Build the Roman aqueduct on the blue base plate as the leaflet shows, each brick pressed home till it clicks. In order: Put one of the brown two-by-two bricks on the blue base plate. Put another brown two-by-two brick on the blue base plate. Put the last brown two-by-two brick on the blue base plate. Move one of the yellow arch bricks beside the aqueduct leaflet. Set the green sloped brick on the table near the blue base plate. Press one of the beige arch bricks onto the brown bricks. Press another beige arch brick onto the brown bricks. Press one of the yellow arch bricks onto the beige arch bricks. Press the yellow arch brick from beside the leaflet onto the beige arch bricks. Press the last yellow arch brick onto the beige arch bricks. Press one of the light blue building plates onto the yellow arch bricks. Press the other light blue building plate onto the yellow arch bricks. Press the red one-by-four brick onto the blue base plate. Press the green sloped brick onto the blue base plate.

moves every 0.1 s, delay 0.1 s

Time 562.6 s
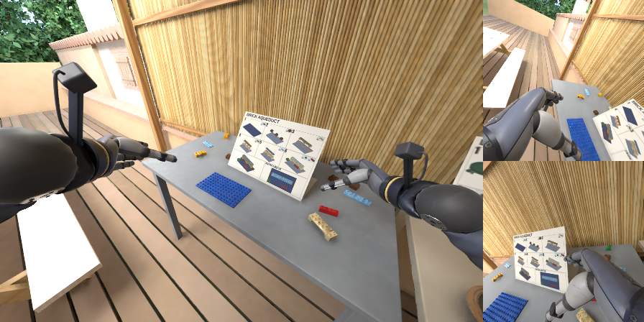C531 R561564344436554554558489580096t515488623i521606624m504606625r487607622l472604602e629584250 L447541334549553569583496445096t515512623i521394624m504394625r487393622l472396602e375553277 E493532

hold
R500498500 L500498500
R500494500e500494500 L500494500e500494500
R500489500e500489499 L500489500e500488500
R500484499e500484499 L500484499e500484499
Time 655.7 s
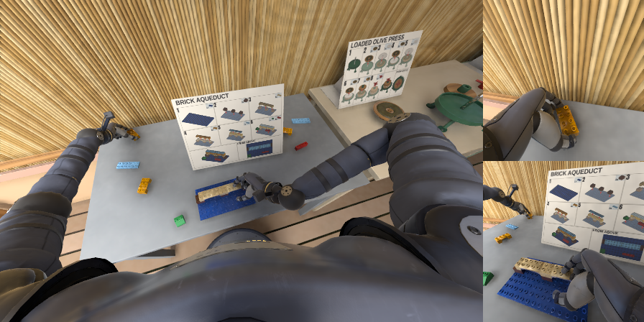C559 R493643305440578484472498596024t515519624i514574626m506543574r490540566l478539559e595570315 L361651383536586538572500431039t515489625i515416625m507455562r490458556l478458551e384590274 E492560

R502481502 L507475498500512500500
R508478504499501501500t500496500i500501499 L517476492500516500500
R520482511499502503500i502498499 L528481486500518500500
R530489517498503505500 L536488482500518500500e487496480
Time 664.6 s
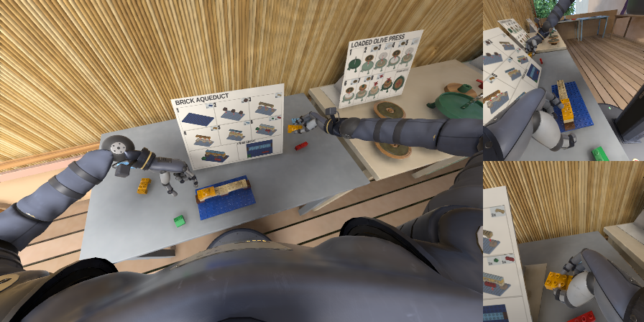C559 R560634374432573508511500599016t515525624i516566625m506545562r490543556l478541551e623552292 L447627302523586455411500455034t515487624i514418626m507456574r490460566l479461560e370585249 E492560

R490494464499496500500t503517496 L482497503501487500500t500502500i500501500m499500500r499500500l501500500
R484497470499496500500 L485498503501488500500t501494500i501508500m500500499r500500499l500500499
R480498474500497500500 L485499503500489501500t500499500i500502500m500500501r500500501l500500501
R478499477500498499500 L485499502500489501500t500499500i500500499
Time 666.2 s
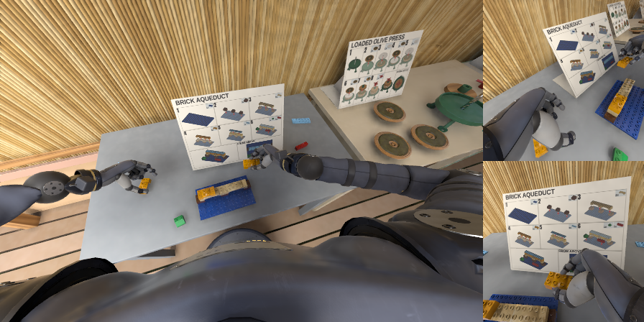C559 R506631328432573493490500600016t516525624i516566625m506545562r490543556l478541551e617582284 L417624307546589492485499401030t515484624i515422625m506456574r490460566l478461560e359542226 E492560

R470499479500494501500e483515511 L492500500500488501500
R471500479500493500500 L493501499500487501500
R471500478500492501500 L492501500500487501500
R472504478499492501500 L492501500500486501500
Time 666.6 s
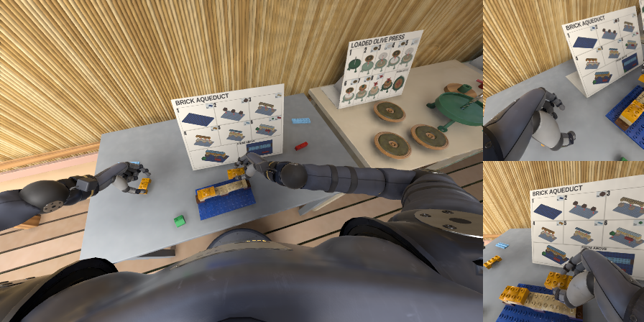C559 R493631319432573488482500598016t516525624i516566625m506545562r490543556l478541551e609590288 L414625307545589500502499400030t515484624i515422625m506456574r490460566l478461560e359537224 E492560

R476511480499493501500 L492502499500484501500
R482516485500495501500 L491503500500482501500
R491518492 L491503500500482500500
R498514498 L492503499501482500500
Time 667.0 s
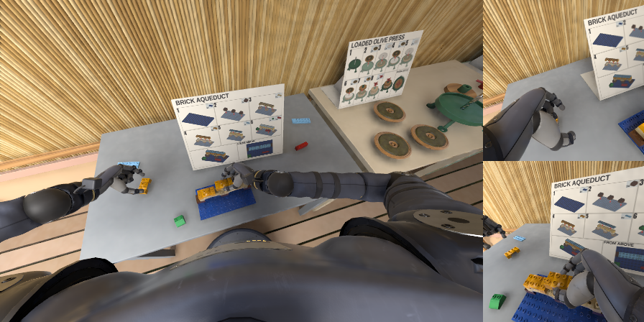C559 R481635309433572480471500596016t516525624i516566625m506545562r490543556l478541551e601598289 L409626307542590512528500404030t515484624i515422625m506456574r490460566l478461560e359539222 E492560

L492505499500482500500
R501501500 L492505499500482500500
L492505499500481500500
L492506498500482499500
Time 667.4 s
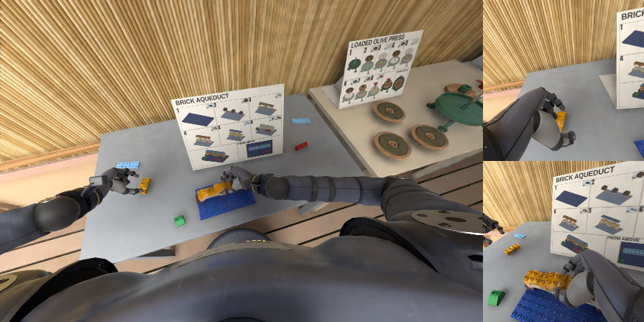C559 R481639309433572479470500595016t516525624i516566625m506545562r490543556l478541551e601599288 L405627307537590523553500415030t515484624i515422625m506456574r490460566l478461560e359541222 E492560

L493507498501482499500
L493508498501482499500
L494508498501482499500
L494508498501482499500
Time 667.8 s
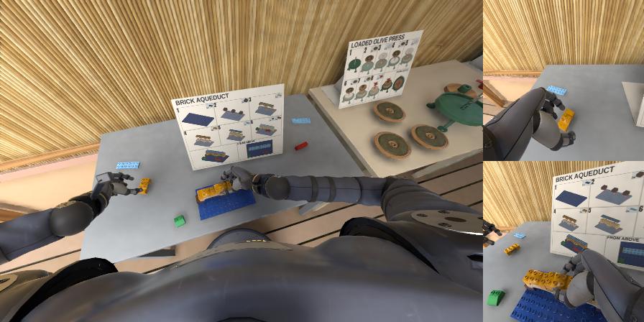C559 R481639309433572479470500596016t516525624i516566625m506545562r490543556l478541551e601599288 L402630307531589534575500434030t515484624i515422625m506456574r490460566l478461560e359546224 E492560

L494509498501482499500
L494510498502482500500
Rt501517496 L494510498502482500500
L495510499502482499500
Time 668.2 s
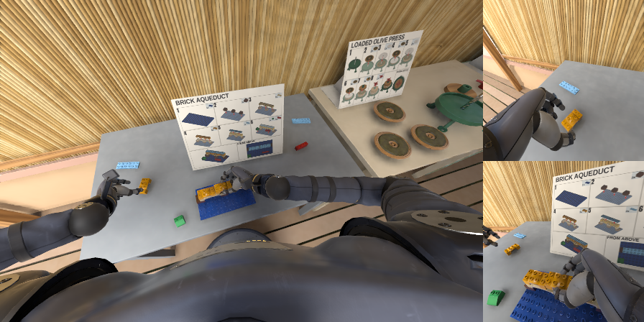C559 R481639309433572479470500596016t516525624i516566625m506545562r490543556l478541551e601599288 L398634306521587544590500457030t515484624i515422625m506456574r490460566l478461560e359554228 E492560

L495512499501482500500
L496513499501483500500
L498514499501485500500e505521515
L499515499501488500500
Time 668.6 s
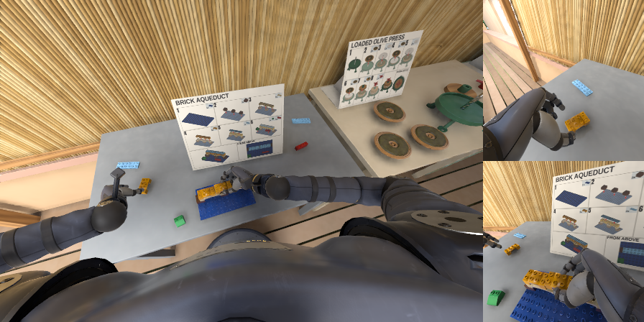C559 R481639309433572479470500596016t516525624i516566625m506545562r490543556l478541551e601599288 L396639306509586550599500483030t515484624i515422625m506456574r490460566l478461560e361564233 E492560

L500513500500492500500
L500509500500495500500
L500504500
L501501500500499500500
